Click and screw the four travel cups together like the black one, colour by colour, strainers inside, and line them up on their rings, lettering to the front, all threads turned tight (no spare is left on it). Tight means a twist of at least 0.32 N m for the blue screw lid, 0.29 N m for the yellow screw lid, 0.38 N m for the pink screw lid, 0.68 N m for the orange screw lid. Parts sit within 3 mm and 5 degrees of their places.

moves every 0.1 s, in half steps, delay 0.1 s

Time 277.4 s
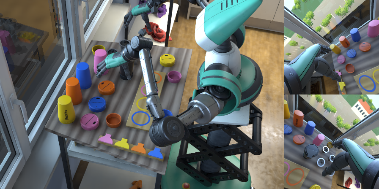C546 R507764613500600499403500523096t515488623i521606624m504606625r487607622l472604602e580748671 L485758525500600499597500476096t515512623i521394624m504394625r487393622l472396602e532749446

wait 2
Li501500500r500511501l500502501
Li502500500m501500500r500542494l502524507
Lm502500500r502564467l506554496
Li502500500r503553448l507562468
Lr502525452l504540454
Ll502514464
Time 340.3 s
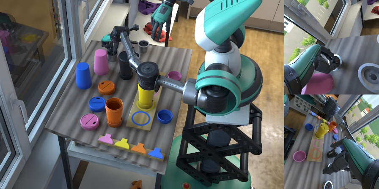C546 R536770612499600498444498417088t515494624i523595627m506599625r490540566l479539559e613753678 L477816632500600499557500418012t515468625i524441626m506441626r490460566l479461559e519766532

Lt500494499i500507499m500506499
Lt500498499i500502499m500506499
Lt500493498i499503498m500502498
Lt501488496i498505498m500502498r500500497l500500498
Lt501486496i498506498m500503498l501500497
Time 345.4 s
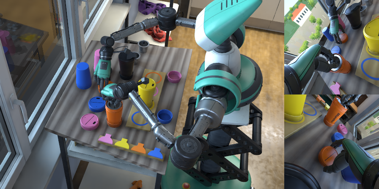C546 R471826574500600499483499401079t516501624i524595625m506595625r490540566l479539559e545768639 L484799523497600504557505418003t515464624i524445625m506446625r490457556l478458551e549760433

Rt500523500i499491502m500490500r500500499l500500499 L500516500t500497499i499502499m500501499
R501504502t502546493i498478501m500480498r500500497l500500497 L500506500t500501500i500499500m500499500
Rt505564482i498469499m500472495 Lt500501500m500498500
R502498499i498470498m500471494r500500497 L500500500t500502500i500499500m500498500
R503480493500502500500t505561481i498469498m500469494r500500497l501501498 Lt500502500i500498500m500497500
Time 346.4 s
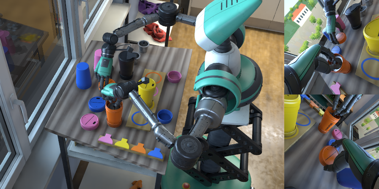C546 R474813565500600499473499404075t516504625i524594626m505594625r490540559l479540554e545761639 L484795522496600504557506418015t515469624i524439626m506440625r490458557l478459552e549760433

R519418419500524500500t504555485i498472499m500472495l500501498e491442475 L524450408r500501506
R519420419500526500500t504553486i498473499m501473496e491440468 L526458397r500501505l500501503
R520432410500528500500t504552487r499501499e492438458 L527464394r500500504l500500502
R520444403498530501500i498474499m501474496l500501499e491438446 L526466400r500500502l500500502e579496482
R522466398498532501500 L522470416r500500502
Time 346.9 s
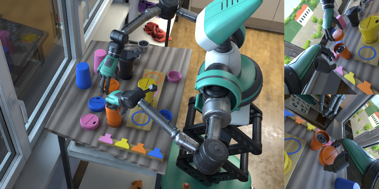C546 R479793542500600499451499413075t516504625i524594626m506594625r490541557l478541552e543745632 L491784498496600505558506418015t515468624i524438626m506439625r490459564l478461556e568755426

R522488398500534500500r500502499 L516480440l500500502
R517504420500526500500 L506490470
R512512449498516501500t503551488 L501496490r500500501
R505510478498508501500 Ll501500501
Rt503550488m500474496
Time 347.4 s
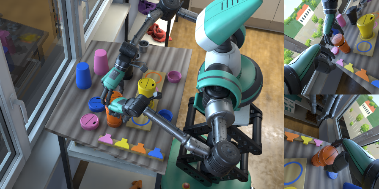C546 R484792522500600499434499425075t516504625i525594626m506594625r490543556l478542551e541736616 L494780487496600505558506418015t515468624i524438626m506439625r490460566l478461559e578755425

hold
hold
R503510501499502498500t504557483i497470498m500470494e501494497
R504520499501504497500t505559482i497469498m500469494e499500496
R504522499501502497500e499504498
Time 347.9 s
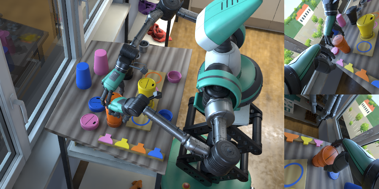C546 R484795522500600499432499427075t516504625i525594626m506594625r490543556l478542551e541735615 L494780487497600504558506418015t515468624i524438626m506439625r490459566l479461559e577755425

R503522501
R501520502t504556484i497471499m500471495
R500518500500502500500t504554485i497472499m500472495
R500512500500514500500t503552486i497473499m500473495
R499512503502530499500t503551487m500474496 L500500500
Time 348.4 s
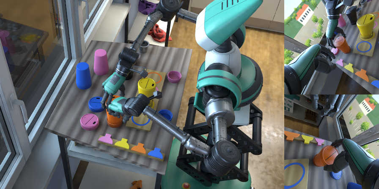C546 R484798522501600498431499428075t516504625i524594626m506594625r490543556l478542551e540737615 L494780487496600504558506418015t515468624i524438626m506439625r490459566l479461559e577755425

R499512503502546499500t503550488i497474499e506472477
R501512502502558499500m500475496e500490474
R501512502502564499500e489518476
R500512500502562499500t504549489i497475500e485538474
R500512500502552499500t505551487i497473499m500473496e486538475
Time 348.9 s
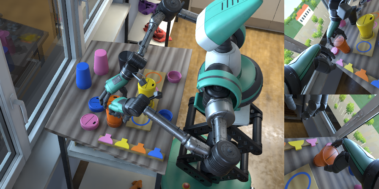C546 R484798522500600498405499470075t515504624i524594626m506594625r490543556l478542551e540736609 L494780487496600504558506418015t515468624i524438626m506439625r490459566l479461559e577756425

R500508500502538499500t505554486i497471499m500472496e490532480
R501490502502520499500e492522488
R503470508501504497500t505555485m500471495e494522509
R506448534502478499500e502514554
R515442564500454500500e513506597 L501496504t500502500i500498499m500497500
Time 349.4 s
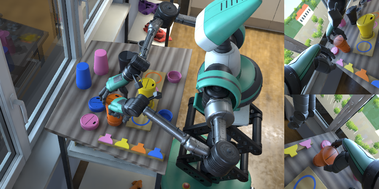C546 R485795523501600498401501484075t516504624i524594626m505594625r490543556l478542551e538741608 L493780487497600504558506418015t515468624i524438626m506439625r490459566l479461559e577756425

R521440584500440500500e526500617 L504496524508496497500t500508500i500492499m500491500
R523444590500432500500 L503494546516492492500t500513500i500487500m500486500
R521442591500430500500 L504490569527486487500t500517500i500483500m500483500
R522446593500430500500 L505490588534482483500t500518500i500482500m500482500
R524444592499430498500 L506488601537480480500t500519500i500482500m500482500
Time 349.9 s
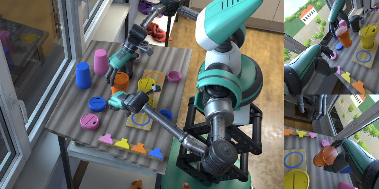C546 R489780545500600499425500434075t516504624i524594626m505594625r490543556l478542551e544743635 L494779498502598519564513424044t515483625i524423625m506423625r490459566l479461559e575755425

R524444592499430498500 L507486603539480479500t500519500i500482500m500482500
R524442592499430498500t503555485m501471495 L507486603540480481500t500517499i500484500m500484500
R524442592499428498500 L509488602540480481500m500490500
R523444590501428497500e511500514 L509490602539480479500t500505500
R522446593502428499500 L507490603538482478500
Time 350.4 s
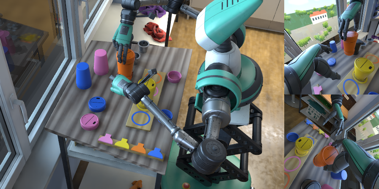C546 R495766569500600499478499403075t516504624i524594626m505594625r490543556l478542551e551749649 L496775527513584552579523444093t515507624i524399625m507399625r490459566l479461559e567755426

R522446593500428500500 L507490603537484476500
R525450593499428498500 L507488603537486473500
R526456591501428497500 L507490603536488472500
R523462583501432497500e494470483 L507492603536488472500e428514540
R516470566501448497500t502555485e506448491 L507492605535488470500
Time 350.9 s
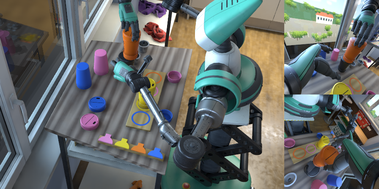C546 R501753595500600499545499411075t516504624i524594626m505594625r490543556l478542551e551746647 L498771558522555580591517463094t515508624i524398625m507399625r490459566l479461559e547760434

R512478545502464499500e518432498 L508492604535490470500
R508486523502482499500e514448500 L510494603535490470500
L508492597534490471500
L504492579528490477500
L500494555521490484500
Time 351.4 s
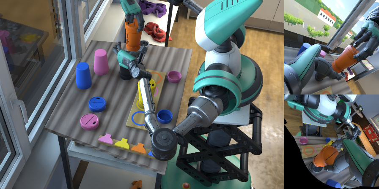C546 R502750601501600500559499419075t515504624i524594626m506594625r490543556l478542551e554736647 L500768582526525593596504473094t515508624i524399625m507399625r490459566l479461559e532769447

L499496527
R502498499 L501498509503498498500
L500498500
hold
hold
L506504517
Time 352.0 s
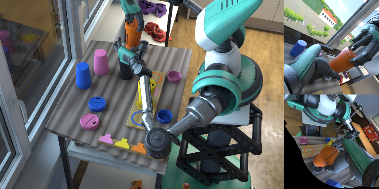C546 R502750601501600500559499419075t515504624i524594626m506594625r490543556l478542551e554736647 L500767587524518596597501476094t515508624i524399625m507399625r490459566l479461559e528777454

L511506536498500501500
L516508550
L513508553t500497500i499503500m500503500
L513508549t500492500i499509500m500509500
L512508540t500488500i500512500m500512500
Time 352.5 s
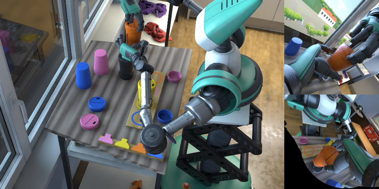C546 R502750601501600500559499419075t515504624i524594626m506594625r490543556l478542551e554736647 L502769597524518595597501476093t515507624i524399625m507399625r490459566l479461559e523782463

L507506522t500489500i500511500m500512500
Lt500489500i500511500m500512500
L500498500t500489500i500512500m500512500
Lt500494500i500511500m500511500
Lt501479498m500508498r500500499l500500499
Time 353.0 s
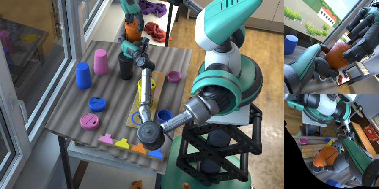C546 R502750601501600500559499419075t515504624i524594626m506594625r490543556l478542551e554736647 L504770602524519595597501476062t515493625i524415626m507416625r490460566l479461559e522786469

R500498500500502500500 Lt503456490i498518497m499517495r500500497l500500497
R500498500500514500500 Lt505440478i498527494m499525491
R503498501500530500500 Lt506442479i498528494r500500497
R504500502500552500500 Lt506442477i498532493m499530490r500500497l501499498
R504500502498572501500t506554486m501471495e553502556 Li497533493l501499498
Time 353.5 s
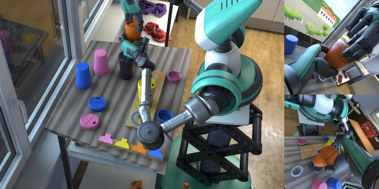C546 R502750601502600500550499413075t513504624i524594626m506594625r490543556l478542551e555737649 L504770602524519595597501476058t515490624i524416625m506417625r490459563l479461557e522786469

R503500501498588501500t507552487m501472496 Lm499531490r500500497l501499498
R503498501497596499500 Lr500500497l500500498
R503498501497600499500t507551488i496473499m500473496e577494552
R503498501498600501500t506554485i496470499m500471495 Lr500499497l500500498
R504500499498600501500t506555485
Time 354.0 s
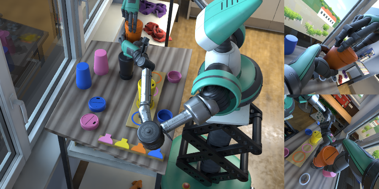C546 R502750601502600498476499403075t515504624i524594626m507594625r490543556l478542551e571737664 L504770602524519595597501475058t514489624i523416626m507417625r490459559l479460553e522785469

R503500498498600501500e559482521
R502500499499600498500t506556484i496469499m500470495 Lt508443478r499499498l500499499e497498499
R502498499499600498500
R502498496500600500500
R502500496500600500500t505557483i497468498e501450476 Lt507444479i498532493m499530490r500499499l500499499
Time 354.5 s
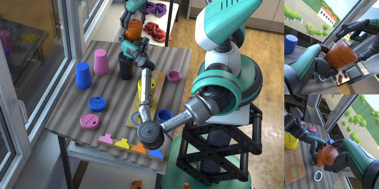C546 R503750601500600497409498458075t516504624i523595626m506594625r490543556l478542551e584731668 L504770602524519595597501475058t514489624i523416626m507417625r490458556l479459552e521785469

R501500497500600500500
R501500497500600500500t504555485i497469499m501471495e478438452
R501500497500600500500
R499500498499600498500t504553486i497470499m501472495 Lt507445479i497531493
R499500498499600498500e454450425
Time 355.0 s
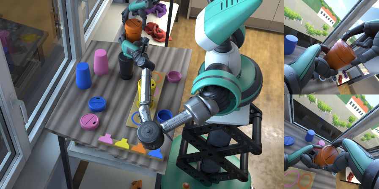C546 R503751601497600497410499544075t516504624i524594626m506594625r490543556l478542551e581717658 L504770602524519595597501476058t514489624i524416626m507417625r490457556l478458551e521785469

R499500498500598500500t504555485m500471495
R499500498502592499500t504557483i497468498
R499500498502582499500e461480432
R499500498500562500500e478478445
R502500499500540500500t503545491i497476500m501477497e494478458
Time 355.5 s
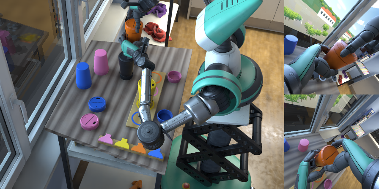C546 R503751600496600499473500596075t516504624i524594626m506594625r490543556l478542551e569708640 L504770602524519595597501475058t514489624i524416625m507417625r490457556l478458551e521785469

R503498501500520500500t501516500i499492501m500492500
R503498501t500499500i500501500m500501500
Rt500499500i500501500m500501500
Rt501499500i500502500m500502500
Rt501499500i499502500m500502500
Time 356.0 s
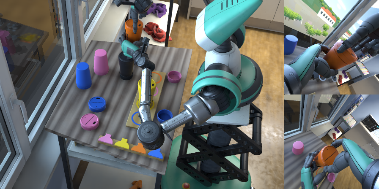C546 R503751601496600500491500600080t516501624i524596626m506596625r490543556l478542551e569705634 L504770602524519595597501476058t514490624i524416625m507417625r490457556l478458551e521785469

Rt500497499i499505500m500506500r500499501l500499501
Rt500489499i500508499m500510500r500499502
R500498500500498500500t499487499i500507499r500498506l501498505
R500500500500486500500t499492500r500499504l501499503
R502500499500470500500r500497504l501499506
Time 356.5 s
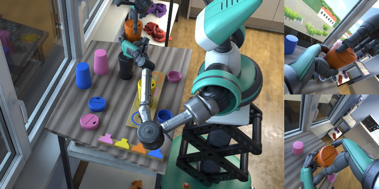C546 R503751600496600500491500600096t516491623i524605625m506605625r490542558l478541552e569705634 L504770602524519595597501476058t515490624i523416625m507417625r490457556l478458551e521785469

R503500501500450500500t500502501r500499505e526502536
R503500501500434500500m500499500l500499504
R503500501501422502500m500498500l500500502
R501502502501416502500i500499500m500497500
R501500502500414500500t500501500r500500501e542536568
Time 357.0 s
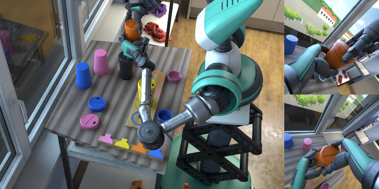C546 R503751600497600498446499584096t515490624i524605625m506605625r490540565l478539559e575707645 L504770602524519595597501476058t515490624i523416625m507417625r490457556l478458551e522785469

R501498502500416500500i500499500
R503498501501416502500
R503498501501414502500i500504499e532552556
R501500502500414500500
R499500503500416500500i501504498 Lt507445480
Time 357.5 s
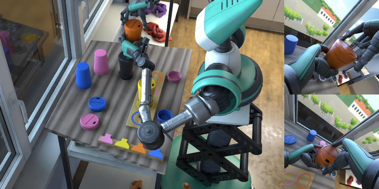C546 R503751601498600497402498522096t515491624i523600626m506603625r490540566l479539559e584719661 L504770602524518595597501476058t515490624i523416625m507417625r490457556l478458551e522785469

R499500503500416500500i501501499
R499500503500414500500e501540521
R499500503500414500500
R500500500501414502500i500503499
R500500500501418502500
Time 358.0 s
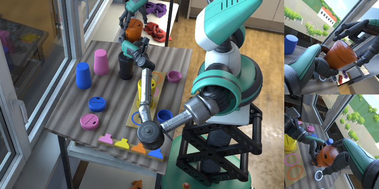C546 R503751601500600497414498448096t515491624i524600626m506603625r490540566l479539559e585730668 L504770602524519595597501476058t515490624i523416625m507417625r490457556l478458551e521785469

R498500501500426500500t500506501i500504499m500497500e468514492
R498500501500444500500t500511501m500492500
R500498500500462500500t500514500m500488500
R502498499500480500500t500512500m500488500
Rm500501500
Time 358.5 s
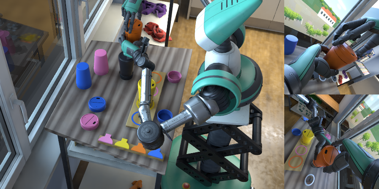C546 R503751601501600497456498410085t515501625i524604625m506597625r490540566l479539559e577734666 L504770602524519595597501476058t515490624i523416625m507417625r490457556l478458551e521785469

Rt500520500i499489503m501489500r500500499l500500499
Rt501542494i499477504m500477497r500500497l500500497
Rt504557484i498467503m500466494l501500497
Rm500465493r500500497
Rt504559481i498470500m500463492r500500497l501501498
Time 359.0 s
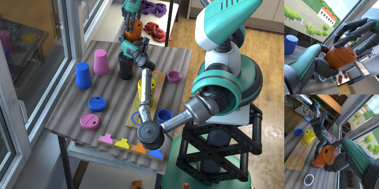C546 R503751601501600497459498409076t516506625i523597627m505596625r490540564l478540557e576734666 L504770602523519595597501476058t515490624i523416625m507417625r490457556l478458551e522785469

Rt504559480i499471500l501501498
Rr500500497l500500498
Rr500500497l500500498
R502500499501502502500
R502500499501512502500i498472500r500501497l500501498
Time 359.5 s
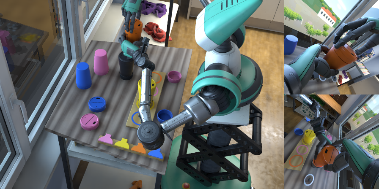C546 R503751601501600498459498409075t516506625i524596627m506596625r490540559l479540554e576734666 L504770602524519595597501476058t516490624i523416625m507417625r490457556l478458551e522785469

R502498499500528500500
R502498499500550500500
R502500499500570500500i498473500r499501499l500501499
R503498498501584502500t505558481l500501499e539474505
R502498496500592500500
